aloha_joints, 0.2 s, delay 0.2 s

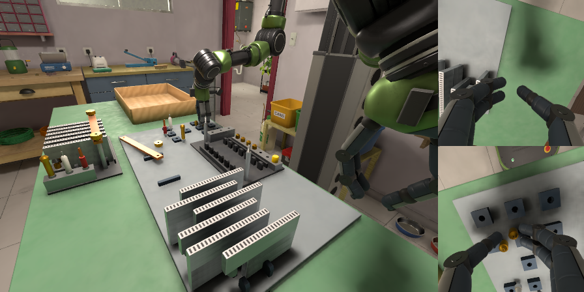R joints -10 -1 86 -38 -99 -72, 435 -225 41, 0 0 -100, 17 99 0, 25, tips 0 -22 146, 12 20 146, -12 20 146. L joints 16 14 91 -40 -97 -104, 523 418 179, 0 0 -100, -16 99 0, 16, tips 0 17 145, 12 -16 146, -12 -16 146. Torso joints 824. Base. Camera 804 479 348, -48 -74 -47, -85 53 2
[0.272, 0.250, 1.580, -0.704, -1.699, -1.819, 0.13, 0.000, 0.017, 0.145, 0.012, -0.016, 0.146, -0.012, -0.016, 0.146, -0.175, -0.014, 1.504, -0.658, -1.726, -1.249, 0.20, 0.000, -0.022, 0.146, 0.012, 0.020, 0.146, -0.012, 0.020, 0.146, 0.824, 0.000, 0.000, 0.000]

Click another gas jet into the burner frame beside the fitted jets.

[0.272, 0.250, 1.580, -0.704, -1.699, -1.819, 0.13, 0.000, 0.017, 0.146, 0.012, -0.016, 0.147, -0.012, -0.016, 0.147, -0.176, -0.014, 1.502, -0.657, -1.727, -1.244, 0.12, 0.000, -0.016, 0.146, 0.012, 0.016, 0.147, -0.012, 0.015, 0.146, 0.824, 0.000, 0.000, 0.000]
